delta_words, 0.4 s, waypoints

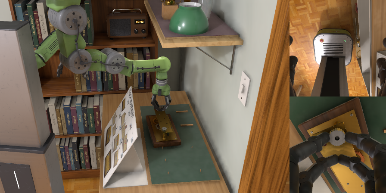R 84 875 1410, 0 100 0, 97 0 -23, 19, tips 19 -18 146, 18 17 146, -18 6 142, -18 -5 142. L -398 725 1520, 0 100 0, 99 0 -11, 126, tips 18 74 147, 18 -74 147, -18 -74 147, -18 74 147. Base. Camera 983, 0 50 87, 100 0 0

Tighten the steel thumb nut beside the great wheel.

R left 6 up 1 away 3 cw 20 close 15t500520492i500474488m500487494r500513493 L right 0 tipaway 0 B500500500
